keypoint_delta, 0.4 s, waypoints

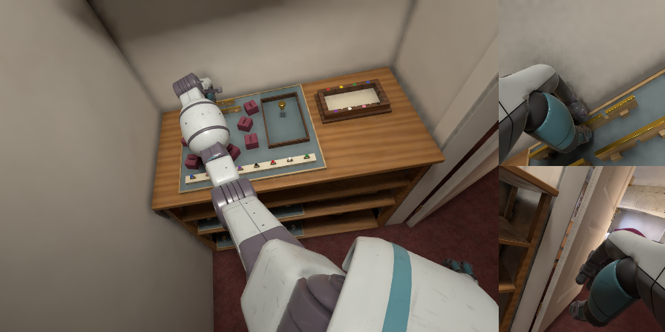R 463 980 150, 18 82 54, 57 -53 62, 30, tips 21 33 154, 30 83 155, 6 83 154. L -303 765 831, -1 99 10, 10 10 -99, 0, tips 22 -48 153, 29 -67 154, 6 -68 155. Base. Camera 1604, -15 83 53, 98 18 0

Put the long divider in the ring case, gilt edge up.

R500500500t500500500i500500500m500500500 L536448495500500496499499505t502479492i500514495m500509496 B500500500
